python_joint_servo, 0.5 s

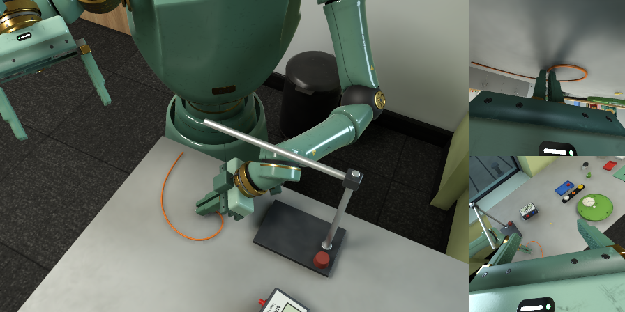R joints 62 74 -6 139 114 -100 -112, 476 -284 351, 74 29 -60, 35 -94 -2, 110. L joints 56 12 -59 92 93 -80 -19, 465 -104 16, -12 -71 -70, 99 -16 0, 6. Torso joints 185. Camera 917 -135 772, -60 13 -79, 21 98 0
right.servo_j([1.088, 1.287, -0.097, 2.431, 1.983, -1.746, -1.962])
right.gripper.move(0.110)
left.servo_j([0.985, 0.206, -1.025, 1.611, 1.623, -1.401, -0.326])
left.gripper.move(0.006)
torso.move(0.185)

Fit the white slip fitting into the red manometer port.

left.servo_j([0.986, 0.208, -1.027, 1.624, 1.607, -1.398, -0.329])
left.gripper.move(0.003)
